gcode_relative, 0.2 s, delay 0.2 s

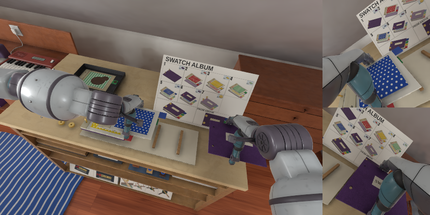R 757 -478 132, -1 0 -100, 99 15 -1, 119, tips 22 -24 145, 30 140 147, 6 136 151. L 707 -81 103, 4 0 -100, -99 -14 -4, 119, tips 22 22 147, 30 -138 149, 6 -137 150. Base. Camera 369 -301 672, 61 19 -77, 37 -92 7

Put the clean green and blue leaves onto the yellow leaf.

T2 G91 G1 X-0.3 Y5.6 Z0.2 A-0.1 B-0.2 C0.0 S119.0
